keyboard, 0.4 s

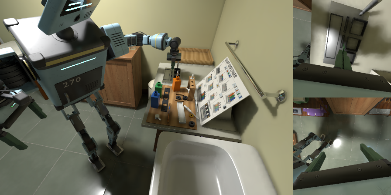R -374 360 275, 16 99 2, 8 1 -100, 110. L 216 556 1062, 3 100 9, 98 -1 -20, 2. Base. Camera 657, -1 64 77, 100 1 0

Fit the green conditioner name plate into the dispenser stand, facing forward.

L> d3 f36 w17 x2
